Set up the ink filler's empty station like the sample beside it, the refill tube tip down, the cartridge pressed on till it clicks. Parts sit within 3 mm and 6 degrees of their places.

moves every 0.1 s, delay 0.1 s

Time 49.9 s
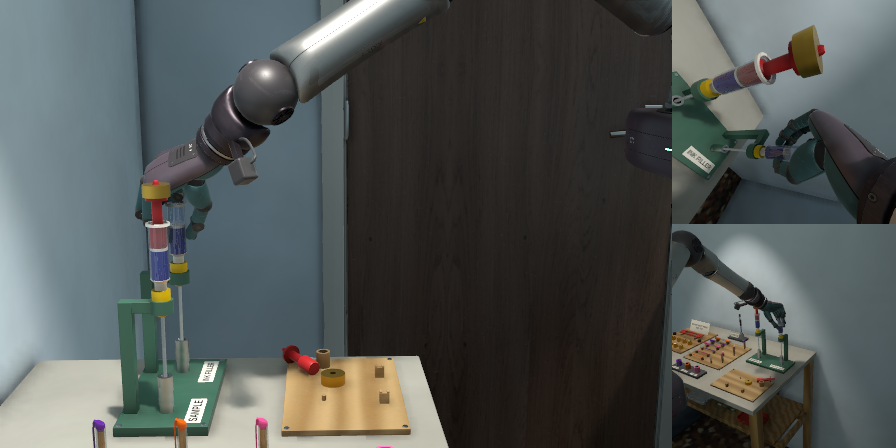C513 R448560525492587549401497488018t514529624i523561625m506561625r490543558l479541552e553466516

R502502502498500499500
R502502502
R502502502
hold
hold
R501505502499500500500
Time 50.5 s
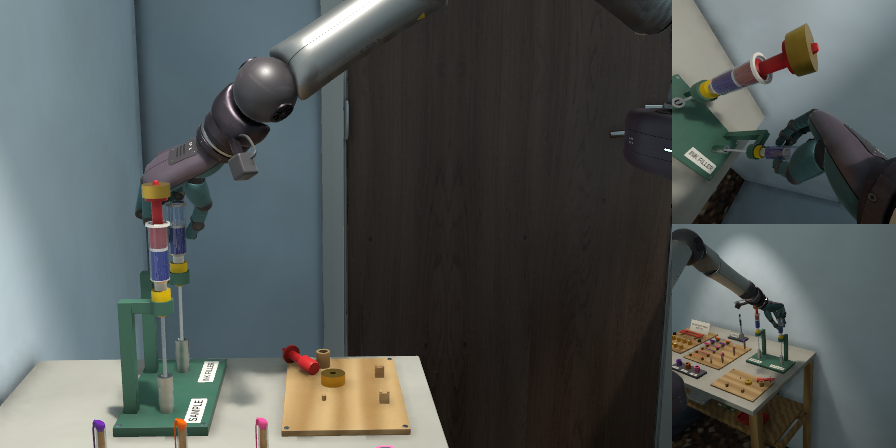C513 R448560525493588548401498488018t514529624i523561625m506561625r490543558l479541552e553465518

R501506502498500500500
R501504502
R502502502498500499500
hold
hold
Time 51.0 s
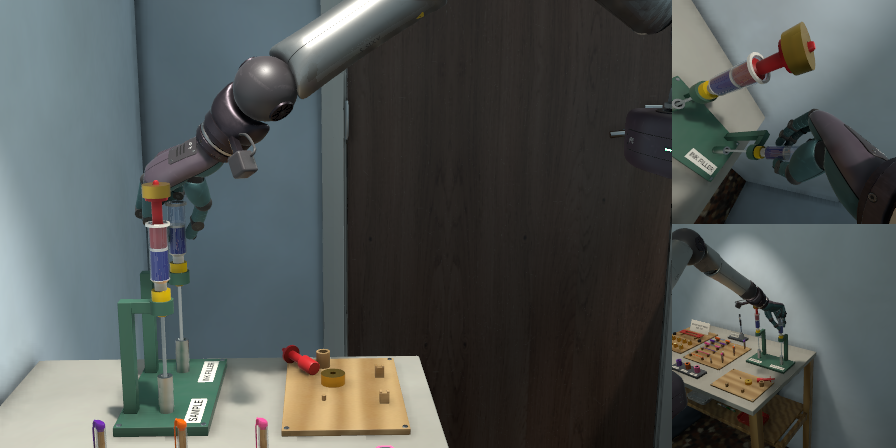C513 R448560525493589546401498488018t514528624i523561625m506561625r490543558l479541552e553465519

R502502501
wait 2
R502499501t501504500i500499500m500499500
R501497501t500499500i500499500m500499500
R501493501t500498500i500502500m500502500
R501490504t500496500i500504500m500504500
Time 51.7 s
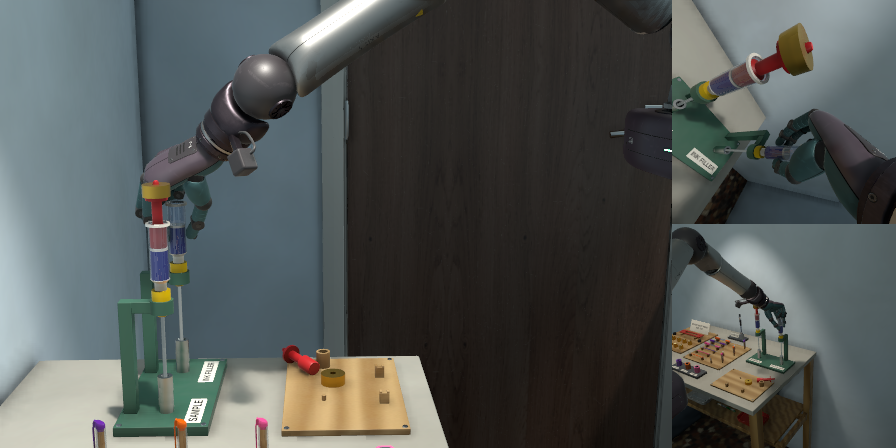C513 R448559525493589546401498488020t514527624i523561625m506562625r490543558l479541552e553464519

R501489515t500492500i500511500m500512500r500500502l500499502
R501492528499499500500t501494500
R504497542496495498500r500497504l500499505
R510504548493492497500i500503500r500498504l500499504e496482555
R522513545491489496500r500500503l500499504e500480559
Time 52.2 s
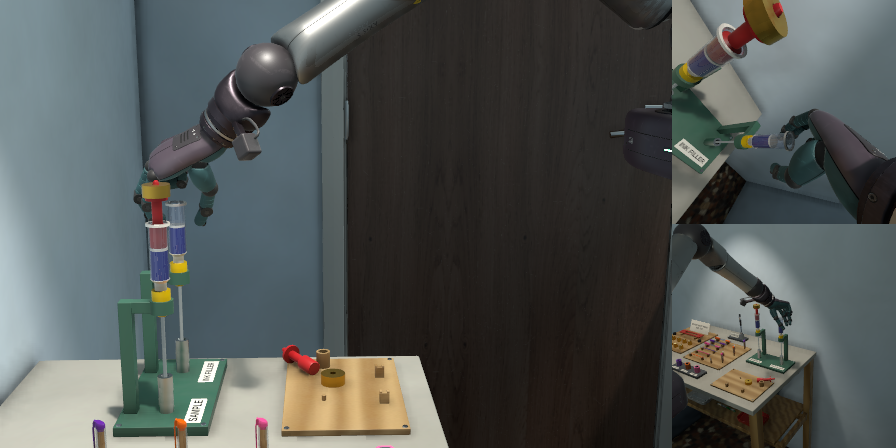C513 R449557536493590542401500484038t515520624i523572625m506573625r490540562l478540557e552459530

R534522534490488496500r500500503e502483555
R542532519490487496500e503489544
R544539507490487496500l501500501e500497536
R542545495489487495500r500500502
R539548488489487495500
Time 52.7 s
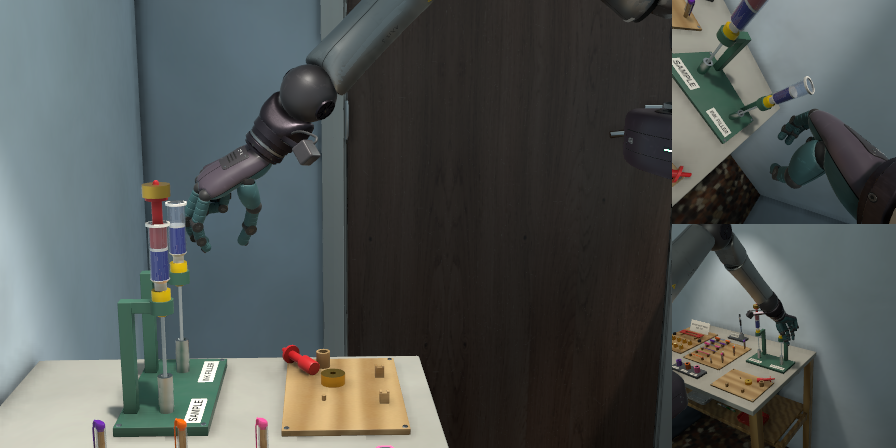C513 R463569545491595529405501468039t515520624i523573625m506573625r490540565l479539559e553454546

R537549482489487495500
R536548479489487496500e489524514
R537547479489487496500e489525511
R537544481490487496500e489526509
R534537485492489496500e491522503
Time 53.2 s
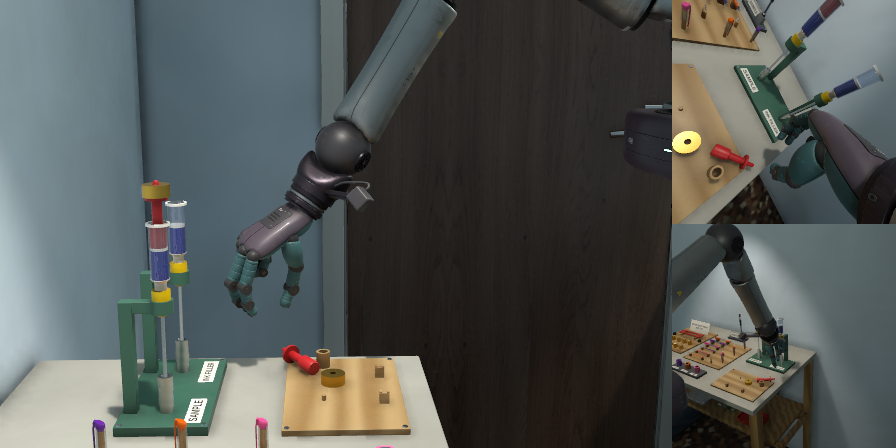C513 R480592535494599511415501448039t515520624i523573625m506574625r490541566l479539559e549463552

R529528488494492497500e493518502
R519517493
hold
hold
hold
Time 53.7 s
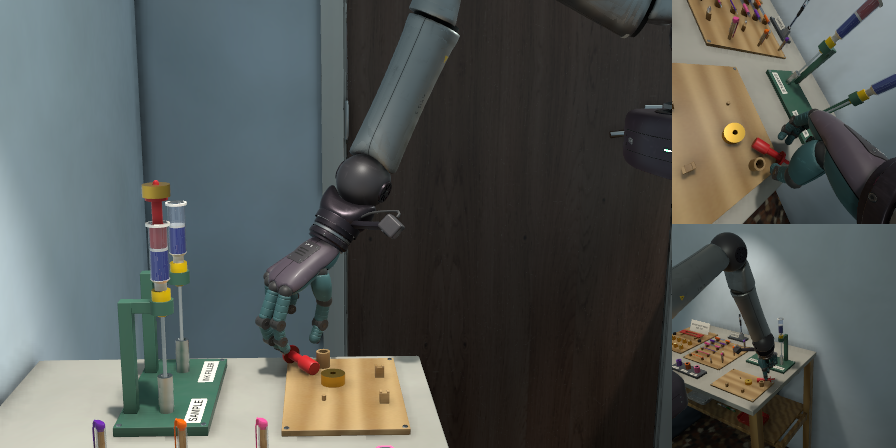C513 R488599532496600505418500442039t515520624i523573625m506574625r490541566l479539559e547468552

hold
R500505501499500500500
R500511500
R500516500
R501516500
R501511501
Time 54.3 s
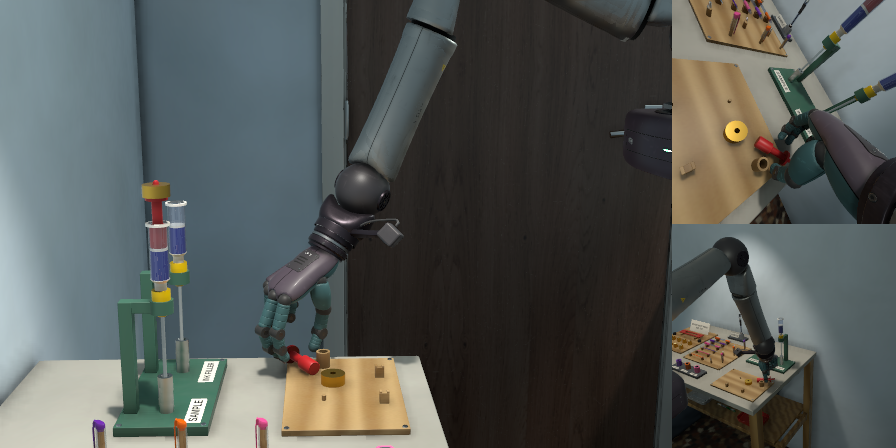C513 R487604532497600505418500442039t515520624i523573625m506574625r490541566l479539559e546472552

hold
R501501500
hold
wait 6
R501499500t500504500i500496500m500495500
hold
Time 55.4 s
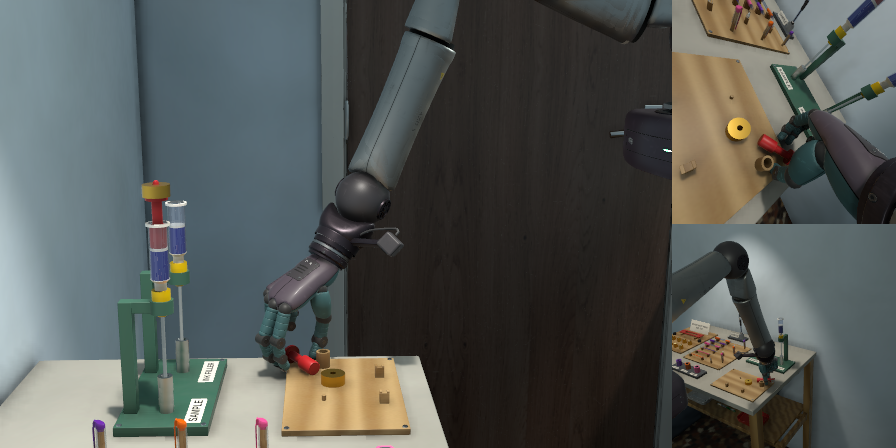C513 R487605532497600505418500442037t515521624i523572625m506572625r490541566l479539559e545473551

Rt500504500i500496500m500495500
Rt500503500i500496500m500495500
Rt500503500i500496500m500495500
Rt500503500i500496500m500495500
Rt500503500i500496500m500495500
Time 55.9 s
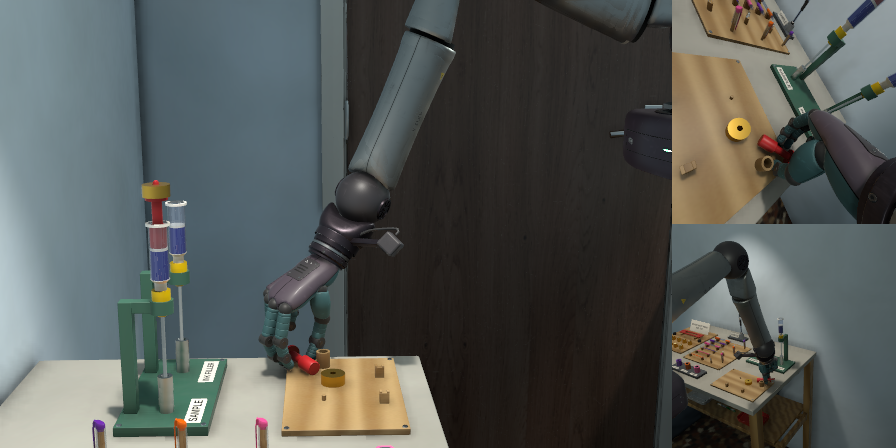C513 R487605532497600505418500442024t515526624i523566625m506564625r490541566l479539559e545473551

Rt500503500i500496500m500495500
Rt500504500i500496500m500495500
Rt500498500i500496500m500495500
Ri500496500m500495500
Rt500497500i500496500m500495500
